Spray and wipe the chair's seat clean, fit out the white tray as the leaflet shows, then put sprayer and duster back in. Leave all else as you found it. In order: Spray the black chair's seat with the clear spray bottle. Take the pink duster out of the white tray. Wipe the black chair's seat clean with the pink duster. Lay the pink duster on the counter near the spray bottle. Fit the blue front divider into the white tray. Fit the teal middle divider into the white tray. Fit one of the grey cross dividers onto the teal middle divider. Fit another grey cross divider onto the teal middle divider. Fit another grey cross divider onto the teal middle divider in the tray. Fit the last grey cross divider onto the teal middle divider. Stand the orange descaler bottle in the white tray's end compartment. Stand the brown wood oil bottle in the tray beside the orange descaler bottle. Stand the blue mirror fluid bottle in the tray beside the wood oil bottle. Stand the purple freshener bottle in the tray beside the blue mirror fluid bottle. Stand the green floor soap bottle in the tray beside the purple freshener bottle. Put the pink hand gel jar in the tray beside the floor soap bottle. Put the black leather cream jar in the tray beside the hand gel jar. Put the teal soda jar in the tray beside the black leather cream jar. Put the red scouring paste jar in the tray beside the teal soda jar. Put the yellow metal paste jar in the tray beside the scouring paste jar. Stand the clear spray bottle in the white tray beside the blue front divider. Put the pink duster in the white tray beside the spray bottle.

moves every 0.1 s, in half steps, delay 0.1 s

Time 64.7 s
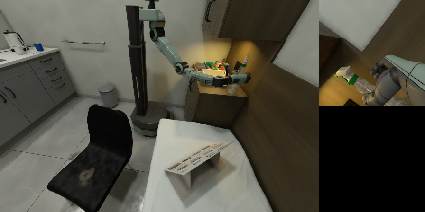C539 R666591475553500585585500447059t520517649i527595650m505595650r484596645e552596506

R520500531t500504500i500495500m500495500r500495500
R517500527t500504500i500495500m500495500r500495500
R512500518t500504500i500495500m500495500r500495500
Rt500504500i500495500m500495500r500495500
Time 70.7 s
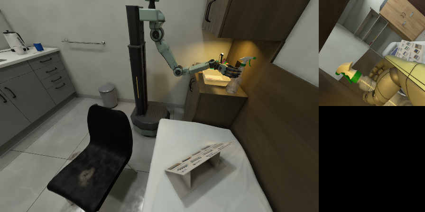C539 R666591486586500449449500414049t519519649i527586650m505587650r484589645e554623557

R455496519500488500500t500490500i500511500m500512500r500511500
R468494504500480500500t500490500i500511500m500511500r500511500
R482492493500472500500t500489500i500511500m501511500r500511500
R492492487500468500500t500489500i500511500m501511500r500511500
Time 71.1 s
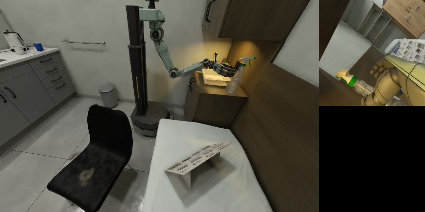C539 R658590490591501460460500409076t519507649i527601650m505602650r484603646e543630559

R497492484500466498500t500489499i500511499m500511499r500511500
R501490482500466498500t500489499i500511499m500511499r500511500
R503490481498470500500i500508500r500507500
R503492483498472500500t500497500
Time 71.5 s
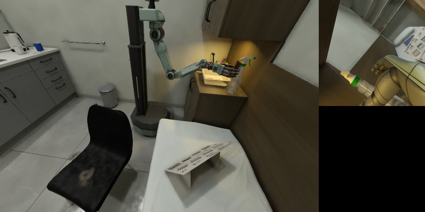C539 R658588487599500484484500401104t519493648i527616650m505616650r484617646e536632555

R503494485500472500500t501501500
R503494483500474500500t501503500
R505494483500476500500
R507494482500476500500
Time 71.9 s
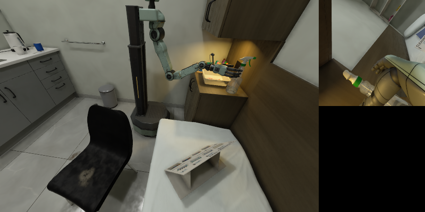C539 R659586485600500504504500400106t520493648i527618650m505618650r484619646e534632549

R507494484500474502500
R507494484500474502500
R507494482500476500500
R509492482500474500500
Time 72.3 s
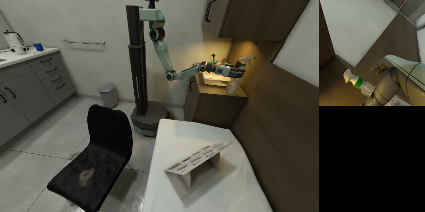C539 R660585482597501523523500403105t520494648i527618650m505618650r484619646e535630542

R511494482502472502500
R511492482502470500500
R510492480500468500500
R512490477500464500500
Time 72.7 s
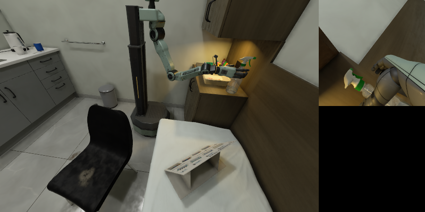C539 R662583479590500544544501410105t520494648i527618650m505618650r484619646e538625533

R514488475500462500500
R514490477500462502500
R512492479498466502500
R511492482498468500500
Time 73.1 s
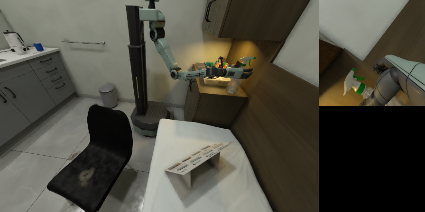C539 R664581475574500567567501426105t520494648i527618650m505618650r484619646e544614519

R509490484500470500500
R509490484500474502500
R508494486500476502500
R504496491500484500500
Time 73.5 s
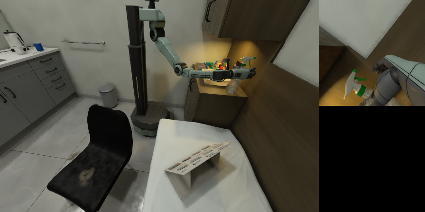C539 R666579472557500582582500443105t520494648i527618650m505618650r484619646e551599507

R501498496498494500500
R500500500
hold
Rt500502501i500501500m500499501
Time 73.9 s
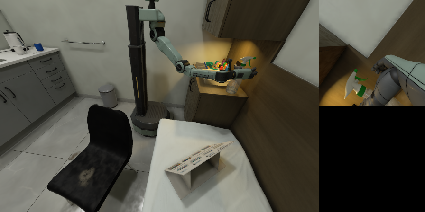C539 R666579471553500585585500447105t520494648i527618650m505618650r484619646e553591503

R504500511500498502500t500506501i500497500m500496501r500497500
R511500526500496502500t500506500i500496500m500495500r500496500
R517500536500496500500r500496500
R519500537t499503500i500497500m500496500r500496500
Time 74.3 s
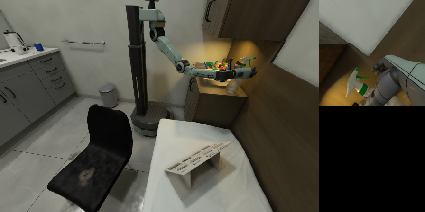C539 R667579475551501586586501449096t520499649i527615650m505614650r484616646e554592504

R519498535t499505500i500496500m500495500r500496500
R518498531t500505500m500495500r500496500
R512500522t500504500i500496500m500495500r500496500
R506502509t500504500i500496500m500495500r500496500
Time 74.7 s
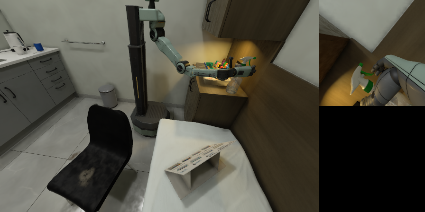C539 R671578482551501586586500449086t519505649i527611650m505608650r484611646e556595508

Rt500504500m500495500r500496500
Rt500504500i500496500m500495500r500495500
Rt500504500i500496500m500495500r500495500
Rt500504500m500495500r500495500
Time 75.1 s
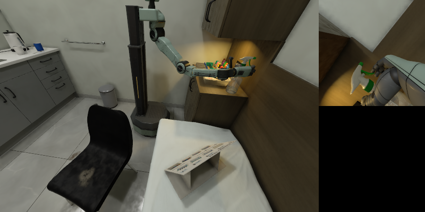C539 R672579482551500586586501449077t519509649i527607650m505602650r484606646e556595509

Rt500504500i500502500m500495500r500495500
Rt500504500m500495500r500495500
Rt500504500m500495500r500495500
Rt500504500m500495500r500495500
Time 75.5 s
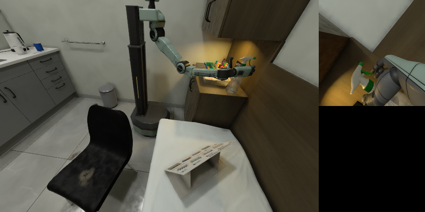C539 R672579482551500586586501449070t519513649i527608650m506596650r484599646e556595509

Rt500504500i500501500m500495500r500495500
Rt500504500m500495500r500495500
Rm500495500r500495500
Rt500503500i500501500m500495500r500495500
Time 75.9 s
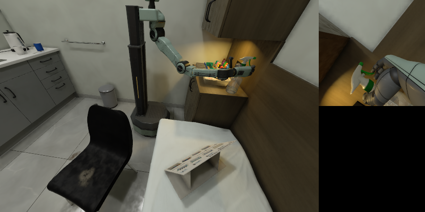C539 R672579482551500586586501449062t519518649i527608650m506590650r484593646e556595509

Rt500503500m500495500r500495500
Rt500503500m500495500r500495500
Rt500503500i500501500m500495500r500495500
Rt500504500m500495500r500495500
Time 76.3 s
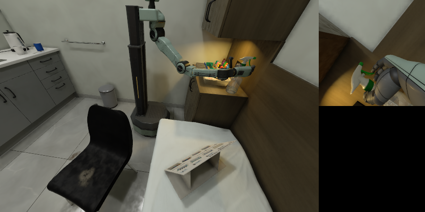C539 R672579482551500586586501449056t519521649i527609650m506584650r484587646e556595509

Rt500499500m500495500r500494500
Ri500501500m500495500r500494500
Rm500495500r500494500
Rm500495500r500494500
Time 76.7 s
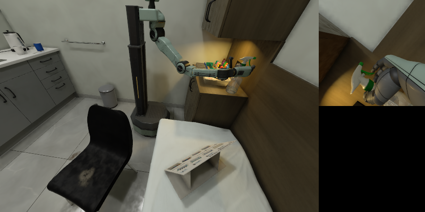C539 R672579482551500586586501449054t519521649i527610650m506577650r484580646e556595509

Ri500501500m500495500r500494500
Rm500495500r500494500
Ri500501500m500495500r500499500
Ri500501500m499494500
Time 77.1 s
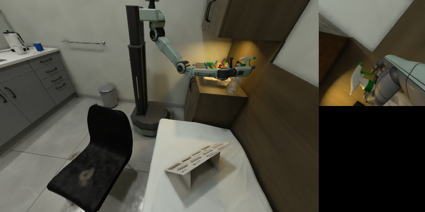C539 R672579482551500586586500449053t519520649i527611650m506571650r484574646e556595509

Rt500503500m500499500r500511499
Rt501508499i500498500m500499499r500512499
Rt501513498i500495500m500498498
Rt501515497i500493500m500496497r500504500
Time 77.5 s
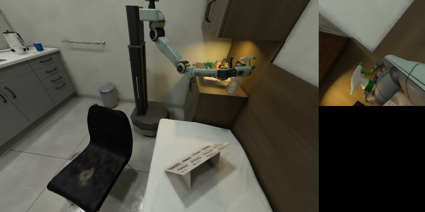C539 R672579482551500586586500449050t519522649i527611650m505571651r484584645e556595508

Rt501512498m500494497r500499500
Rt501512498i499494500m500490496r500499500
R500500500t501511499
R500490500r500499500
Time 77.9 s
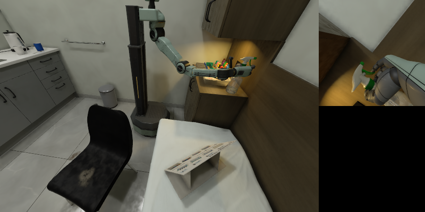C539 R672579482551500586586500449044t519526648i527607650m505570650r484585645e556595509

R500472500m501492497
R492462500t502513498i500494500m501492497
R479462498m501491497r500499500
R454466492500498502500
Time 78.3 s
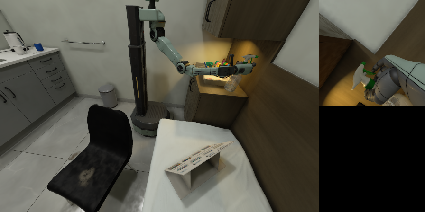C539 R670573482551501586586501449041t520527648i527605650m505569650r484584645e556595508

R429468489
R406472489502500502500
R391476492503502504500
R383482493501504504500
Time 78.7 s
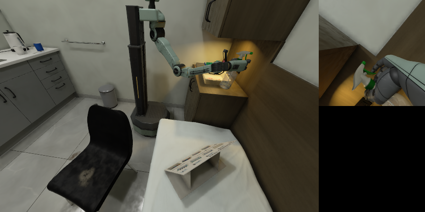C539 R654567480551501586586502449041t519527648i527604650m505570651r484583645e548601507

R381486496500504502500
R380492500500506502500
R380498502500508502500
R379504506500510502500
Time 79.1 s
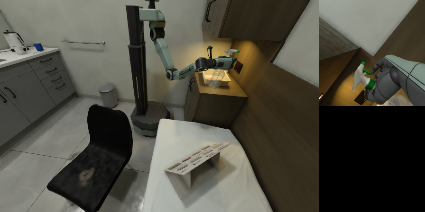C539 R628565479557503582582505443041t519526648i527604650m505569651r484583645e534613509

R380508510500512500500
R382514512502514500500m501490496r500499500
R383522514502516500500
R383530516500520500500
